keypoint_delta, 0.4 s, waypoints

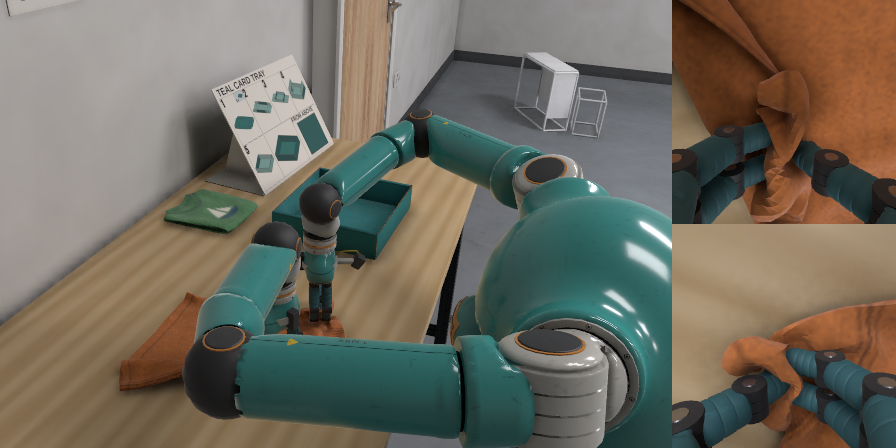R -9 732 970, 1 100 1, 9 1 -100, 0, tips 0 -5 141, 12 8 144, -12 8 145. L -76 717 798, -2 100 0, 63 1 78, 10, tips 0 14 144, 12 -14 146, -12 -13 146. Base. Camera 1548, 2 48 87, 100 -3 0

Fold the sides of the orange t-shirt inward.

R500502500t500520488i500482491m500481490 L504498506512501516487500485t500511502i500491501m500490501 B500500500
